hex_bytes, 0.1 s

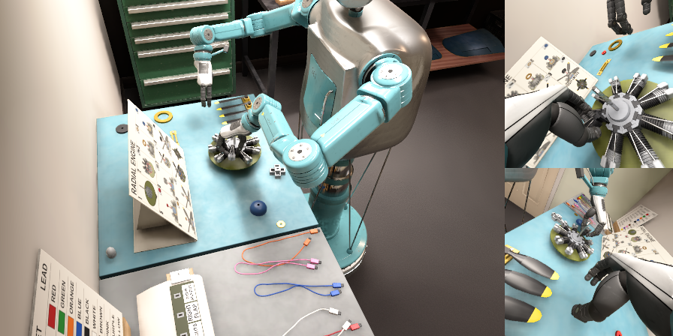R -152 849 1175, 0 100 0, 1 0 -100, 52, tips 15 13 124, 21 80 126, 4 80 125. L -52 881 927, -1 100 -1, 100 1 -7, 18, tips 16 -31 124, 21 -64 125, 5 -64 125. Base. Camera 962, 1 72 69, 100 -2 0

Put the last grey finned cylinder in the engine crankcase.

80080080080080080075C8008008008008008008008008008008028198137FC80FF6A800800800800800800800800800800800800
